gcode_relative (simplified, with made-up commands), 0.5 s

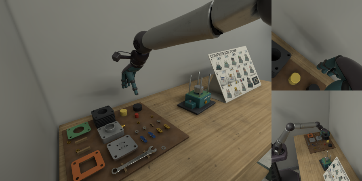R 708 41 177, -1 2 -100, 100 6 -1, 96, tips 15 -11 124, 21 104 125, 4 104 125, -13 105 122, -28 102 104. Base. Camera 177 278 417, 82 -41 -40, -48 -87 -9

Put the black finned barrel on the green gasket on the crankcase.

G91 G1 X27.9 Y109.6 Z-19.2 A-1.4 B-0.4 C-1.3 S95.4
